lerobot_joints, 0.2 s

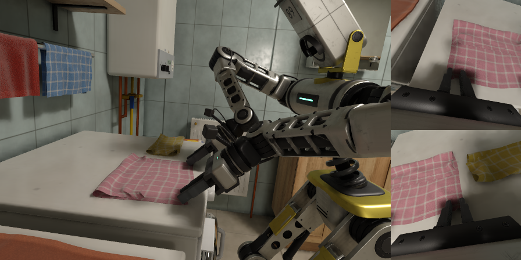R joints 112 5 -124 121 -128 80 133, 432 -25 867, 73 -9 -68, -12 -99 0, 19. L joints 103 63 -121 134 -150 56 84, 456 198 867, 72 -14 -68, -19 -98 0, 19. Torso joints 327. Base. Camera 488 687 1120, -8 -97 -22, -99 7 8
{"right_j1.pos": 112.5, "right_j2.pos": 4.9, "right_j3.pos": -124.0, "right_j4.pos": 120.9, "right_j5.pos": -127.5, "right_j6.pos": 79.6, "right_j7.pos": 133.2, "right_grip.pos": 17, "left_j1.pos": 102.6, "left_j2.pos": 62.5, "left_j3.pos": -121.3, "left_j4.pos": 133.6, "left_j5.pos": -149.9, "left_j6.pos": 55.8, "left_j7.pos": 83.7, "left_grip.pos": 17, "t1.pos": 326.6, "forward.pos": 0.0, "left.pos": 0.0, "turn_left.pos": 0.0}

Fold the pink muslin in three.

{"right_j1.pos": 112.2, "right_j2.pos": 4.7, "right_j3.pos": -123.9, "right_j4.pos": 120.3, "right_j5.pos": -127.1, "right_j6.pos": 79.1, "right_j7.pos": 132.7, "right_grip.pos": 14, "left_j1.pos": 102.4, "left_j2.pos": 61.8, "left_j3.pos": -121.3, "left_j4.pos": 133.4, "left_j5.pos": -149.6, "left_j6.pos": 56.3, "left_j7.pos": 83.8, "left_grip.pos": 14, "t1.pos": 326.0, "forward.pos": 0.0, "left.pos": 0.1, "turn_left.pos": 0.0}
